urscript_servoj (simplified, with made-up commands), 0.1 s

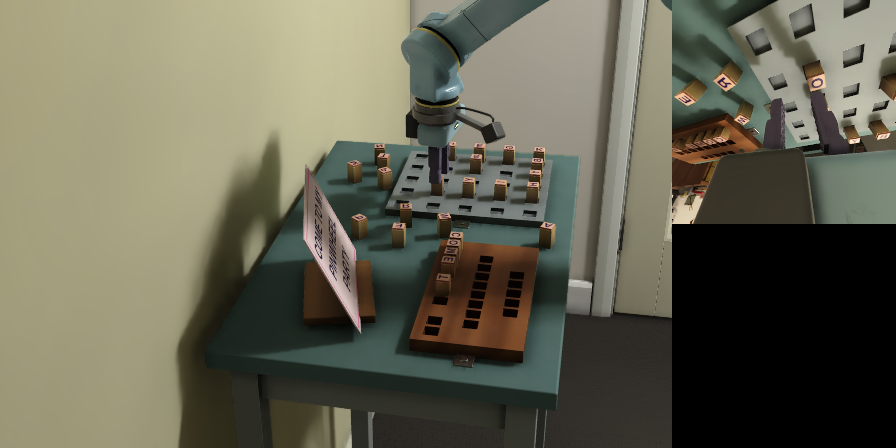R joints -9 44 -21 89 3 60 -27, 627 -38 882, 0 0 -100, -14 -99 0, 27. Torso joints 469. Camera 405 1307 1516, 24 -85 -47, -97 -25 -4
servoj([-0.1649, 0.7597, -0.3705, 1.5541, 0.0476, 1.0466, -0.4642])
rq_move(159)
set_torso([0.469])

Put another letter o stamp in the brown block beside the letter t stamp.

servoj([-0.1089, 0.7629, -0.3420, 1.5393, 0.0257, 1.0395, -0.6008])
